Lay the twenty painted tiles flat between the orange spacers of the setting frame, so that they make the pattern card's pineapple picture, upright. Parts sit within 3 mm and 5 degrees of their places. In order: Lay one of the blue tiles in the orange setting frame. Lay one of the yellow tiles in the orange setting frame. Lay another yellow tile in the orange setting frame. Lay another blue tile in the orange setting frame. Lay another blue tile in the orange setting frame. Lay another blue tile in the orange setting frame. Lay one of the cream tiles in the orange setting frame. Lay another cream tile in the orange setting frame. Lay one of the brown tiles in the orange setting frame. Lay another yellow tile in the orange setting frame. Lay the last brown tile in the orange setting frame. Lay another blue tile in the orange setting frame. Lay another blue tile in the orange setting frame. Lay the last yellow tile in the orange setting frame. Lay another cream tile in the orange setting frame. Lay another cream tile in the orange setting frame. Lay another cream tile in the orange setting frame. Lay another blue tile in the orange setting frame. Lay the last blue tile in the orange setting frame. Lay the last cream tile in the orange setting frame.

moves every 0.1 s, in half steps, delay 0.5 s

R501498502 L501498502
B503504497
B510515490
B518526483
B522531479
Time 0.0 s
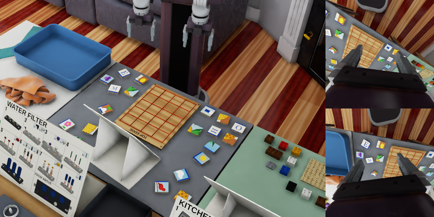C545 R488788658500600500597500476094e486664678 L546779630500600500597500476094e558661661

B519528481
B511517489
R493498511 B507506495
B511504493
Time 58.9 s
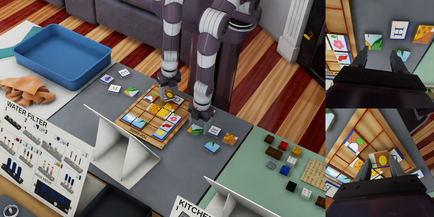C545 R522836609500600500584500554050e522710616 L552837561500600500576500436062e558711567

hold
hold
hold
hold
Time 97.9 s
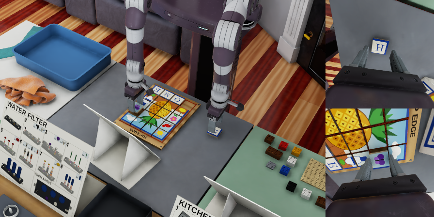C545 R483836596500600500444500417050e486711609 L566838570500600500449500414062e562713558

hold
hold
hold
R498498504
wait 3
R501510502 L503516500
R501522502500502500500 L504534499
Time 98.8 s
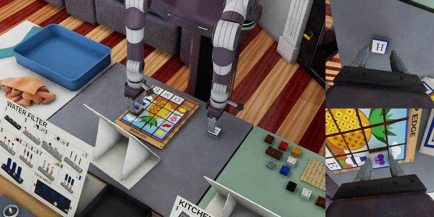C545 R483836597500600500444500417050e486711609 L566838571500600500449500414062e562713558

R500522500 L503536500
R500514500 L501526502498500501500
R501508502500500500500 L501514502
L501504502
R500500503
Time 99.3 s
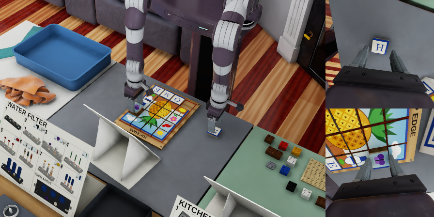C545 R483838597500600500444500417050e486714609 L567840570500600500449500414062e562716557

R500502503500500500510 L498500501500500500484
R500502503500500500507
hold
L501498502
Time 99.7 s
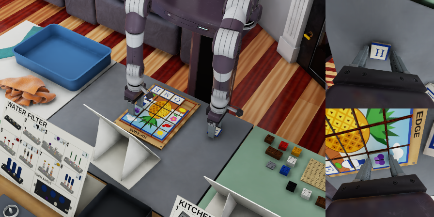C545 R483841596500600500443500418050e486716609 L567845570500600500449499414062e563721557

R501496502 L501494502
R500486503 L500480503500498500500
R496472505500496500505 L496464508500494500500
R487456517500480500500 L483456527500472500500
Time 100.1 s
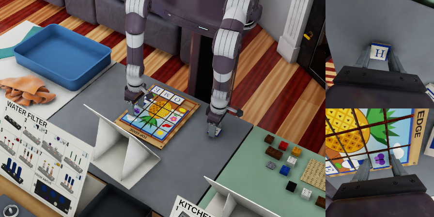C545 R483842596500600500443500418057e486716609 L567846570500600500449500414050e563721557

R475444528500464500500 L467456546500448500500
R464442538500450500500 L454466563500430500500
R458444545500442500532 L448480575500420500500
R458448548500440500500 L447492577500416500500e402504558
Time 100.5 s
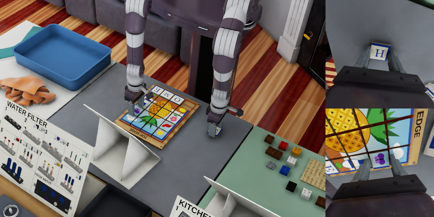C545 R483841596500600500443500418057e486715609 L567844570500600500450499414050e563719557

R459452546502440499500 L446498576501414502500e401510568
R459452546503440500500 L446502576501414502500
R461456545501442502500 L448506575501418502500
R466460542500448500500 L453508568501424502500
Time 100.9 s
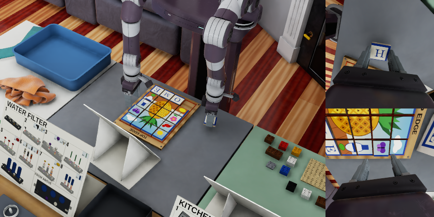C545 R477828603500600500470500405077e479701614 L559835581500600499490499401050e546712566

R473464534500456500500 L464504556502436503500
R482478523501470502500 L477502536502458503500
R493488510501486502500 L488500518501480502500
R500494503 L497500507
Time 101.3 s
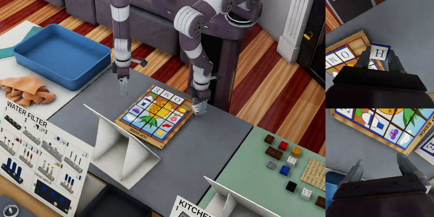C545 R467818613500600500515500401094e471691622 L547835597501600499552499414050e525714585

L501500502500498500500
R501498502 L501498502
L501498502
hold
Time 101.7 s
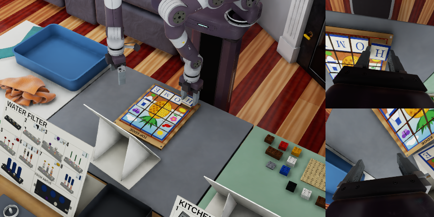C545 R462812619500600499542499409094e467686627 L540836608500600499581500441050e518714597

hold
R504498502 L503500500
R506498501 L504500499
hold
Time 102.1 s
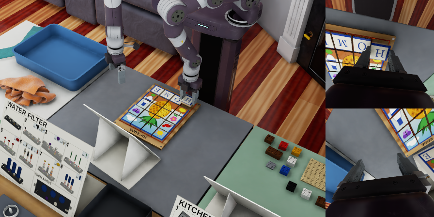C545 R461811619500600500543500410094e467685627 L539836608500600500582500443050e517714598

hold
hold
hold
hold
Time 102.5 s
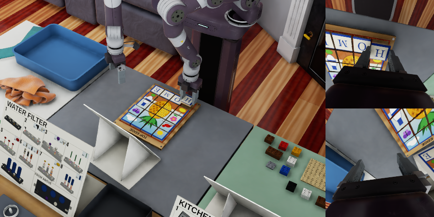C545 R462811619500600500543500410094e467685627 L540836608500600500582500443050e518715597

hold
L501510502500498500500
L500520503
L498520501
L498516501
L501508502
L501502502
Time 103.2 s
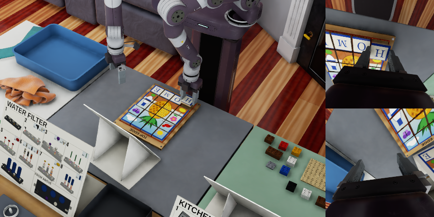C545 R462811619500600500543500410094e467685627 L540837608500600500582500443050e518716597

L501500502
L503500500500500500510
L503500500500500500507
hold
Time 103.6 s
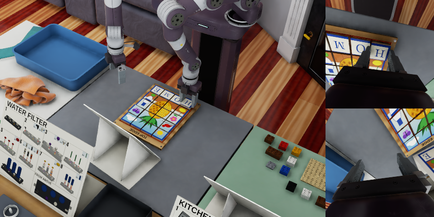C545 R462811619500600500543500410094e467685627 L539841608500600500583500444050e517719598

hold
R504500499500498500468 L501496502
R510502493500494500500 L502486499
R520506483500488500500 L507470493500500500505
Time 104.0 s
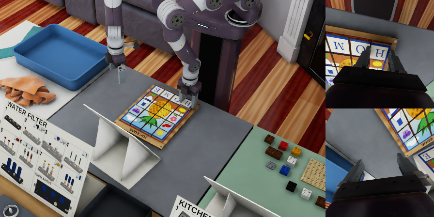C545 R462811619500600500543500410094e467685627 L539841608500600500583500444059e517720598

R539522465500476500500 L523446471
R552540445500464500500 L539426448
R559556438500458500500 L552418428
R559568438500458500500 L559418421500500500532
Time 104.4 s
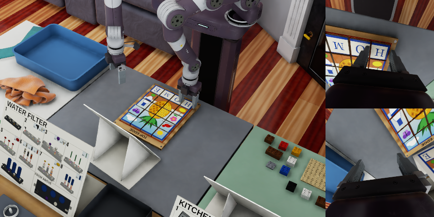C545 R462812619500600500544500410073e468686626 L539841608500600500583499444057e517718598

R547562452500466500500 L551434434
R533548467498476501500 L538454453
R523540474497482500500 L526466464499500498500
R518536477497484500500 L522470469
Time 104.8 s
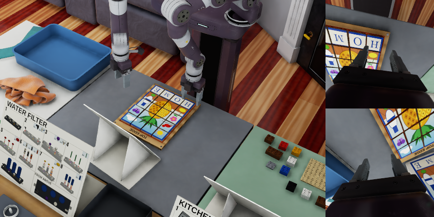C545 R470818610500600500561500421062e476694616 L545828600500600500583500444062e528704583

R514528482499488498500 L517478476
R511516487500492500500 L512486486
R504506495
L501496502500500500500
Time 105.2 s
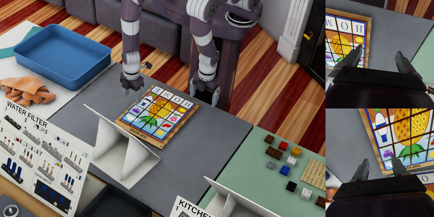C545 R480831600499600501578501437062e484706609 L555816587499600500583501444094e545691571

L500498503
R500498503500500497500
hold
hold
